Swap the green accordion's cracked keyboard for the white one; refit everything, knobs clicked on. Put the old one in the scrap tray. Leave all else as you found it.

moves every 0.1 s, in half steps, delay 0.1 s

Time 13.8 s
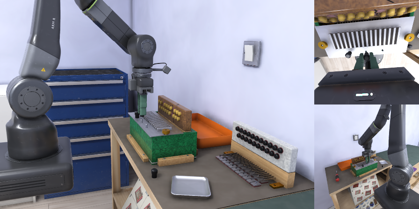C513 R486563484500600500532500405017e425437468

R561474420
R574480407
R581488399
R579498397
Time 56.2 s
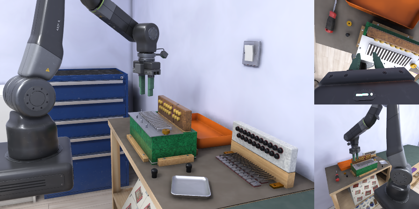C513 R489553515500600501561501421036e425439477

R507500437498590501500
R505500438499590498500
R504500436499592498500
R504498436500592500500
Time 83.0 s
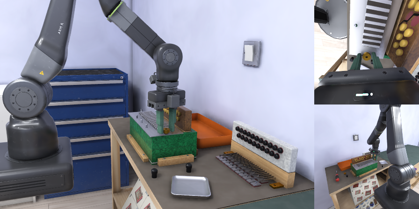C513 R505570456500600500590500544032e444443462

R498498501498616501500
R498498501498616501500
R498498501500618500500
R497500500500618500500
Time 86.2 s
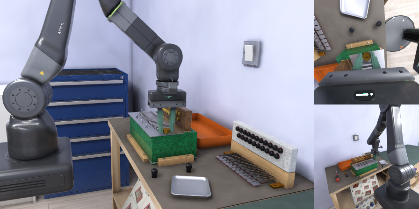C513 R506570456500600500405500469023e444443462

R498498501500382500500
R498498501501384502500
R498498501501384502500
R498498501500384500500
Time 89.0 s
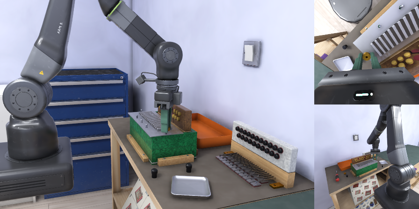C513 R506569455500600500530500595023e443442462

R526470484500528500500
R546488472500552500500
R559498466500572500500
R561500462500586500500
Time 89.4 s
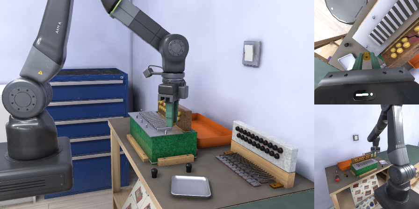C513 R511564452500600500550500587023e444442460

R561508462500590500500
R562522463499590498500
R562554463499588498500
R558582464499584498500
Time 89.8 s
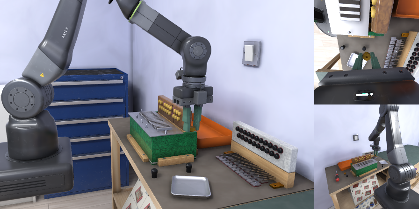C513 R526566444500600500593500537023e456448457

R547592469500576500500
R534588479500564500500
R519576489499536498500
R509560496499512498500
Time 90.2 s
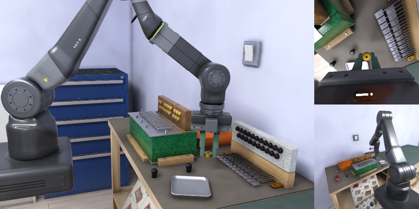C513 R537585438499600500598501480023e474461454

R502540499
R497524500500500497513
R497510502
hold
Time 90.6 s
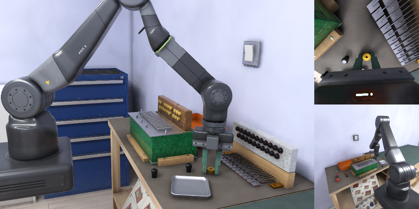C513 R538595437499600500597500475023e480467454

hold
hold
hold
hold
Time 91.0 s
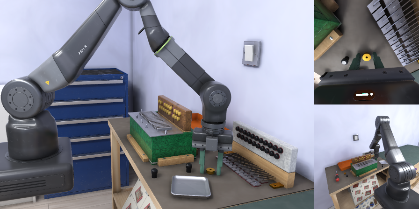C513 R538596437500600500597500475036e480467454

hold
R496474501
R492446503500504500525
R478420513500526500500
R462408522500550500500
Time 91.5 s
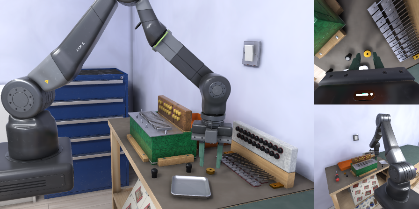C513 R538590437500600500597500474036e477464454

R450398530500566500500
R443394533501574502500
R439394538500578503500
R437400542500584503500
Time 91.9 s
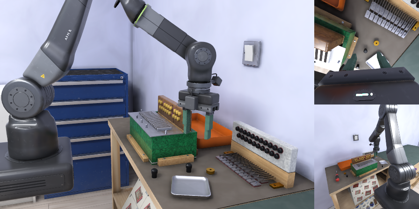C513 R526566444500600500569500428061e458450457

R437414549500588500500
R437432557500590500500
R437456564501590502500
R441478566501590502500
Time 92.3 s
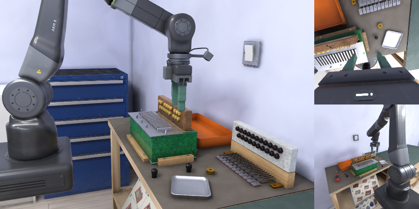C513 R512549455501600500509500400061e437440459

R448496568501588502500
R453508572501588502500
R460518579500590500500
R468528584500590500500
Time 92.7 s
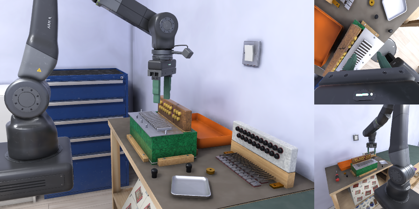C513 R501549470500600499445500417061e426437462

R479536578502586499500
R487540568502578499500
R493538549503552500500
R495532531503524500500
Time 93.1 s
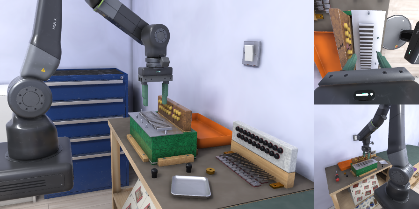C513 R497557487500600499407500463061e428438468

R498518514
hold
R499500498
R499500498500500500500
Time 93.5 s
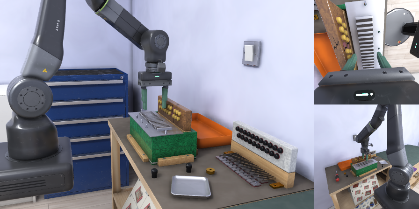C513 R497560489500600500405500468061e431439471

hold
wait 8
R499514498
R499528498
R499536498
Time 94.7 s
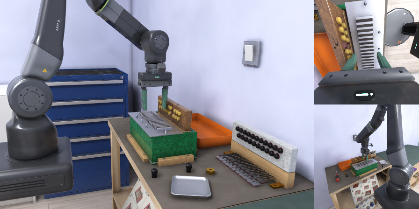C513 R497561489500600500405500468061e432439471

R497536500
R497532500
R499526498
R499516498
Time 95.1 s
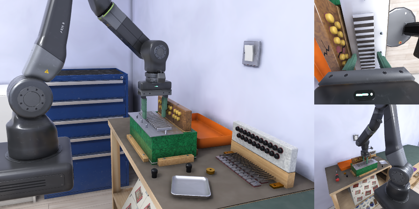C513 R496568489500600500405500469061e437441474

hold
hold
R497498500500500500460
R499500498500500500460
R499500498500500500460
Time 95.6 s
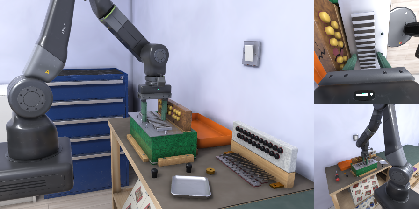C513 R496571489500600500405500469061e438442475

hold
R498498501500500500490
R500498500500500500490
R499498498500500500490
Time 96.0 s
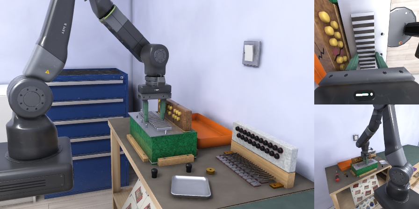C513 R496571489500600500405500469049e438442475

hold
hold
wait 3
R500488500
R497476500
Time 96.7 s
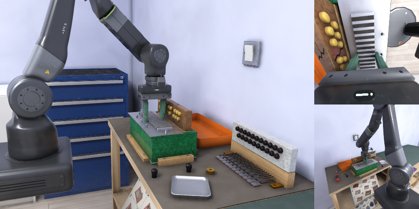C513 R496571489500600500405500468049e438442475

R493468497
R487466499
R476466514
R463470538
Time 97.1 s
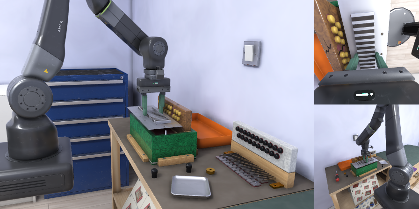C513 R495565489500600500405500469049e434440472

R452482571
R444492598
R441498610
R440498613
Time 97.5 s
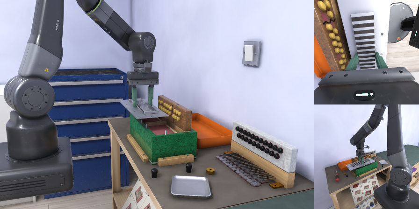C513 R484561506500600499405500469049e426438475

R439498614
R439500614
R439500614
R440500613
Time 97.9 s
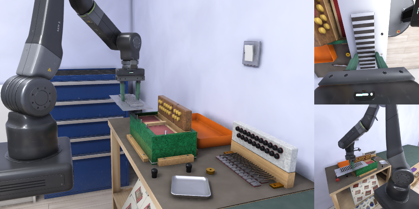C513 R470562531500600499405500469049e422440483

R440510613
R444524608
R455558586
R468588559
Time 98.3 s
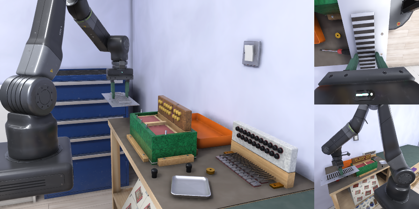C513 R457566555500600499405500468049e419444497

R485600530
R496596508
R500580497
R500560497
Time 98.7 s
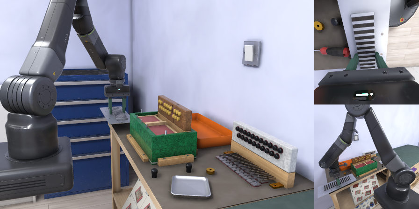C513 R454587561499600500405499468049e422453514

R500540497
R498526497502500499515
R498512497
hold
